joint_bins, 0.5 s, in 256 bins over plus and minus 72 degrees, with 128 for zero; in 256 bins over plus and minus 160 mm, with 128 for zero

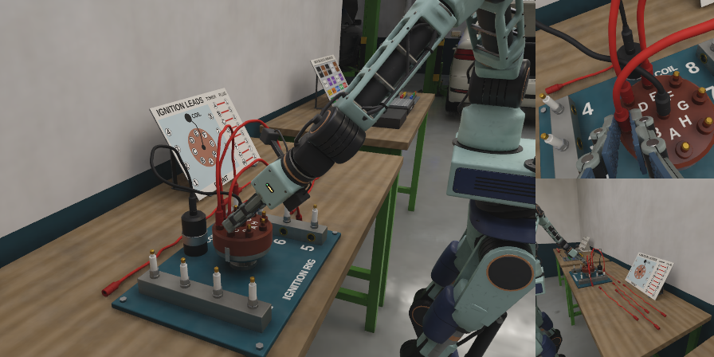R joints -80 49 -23 95 -49 35 115, 461 448 961, 70 -10 -71, -14 -99 0, 14. Torso joints 417. Base. Camera 98 1087 1328, 39 -85 -36, -91 -42 0

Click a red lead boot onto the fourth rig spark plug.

128 127 128 128 128 129 128 46 128 128 128 128
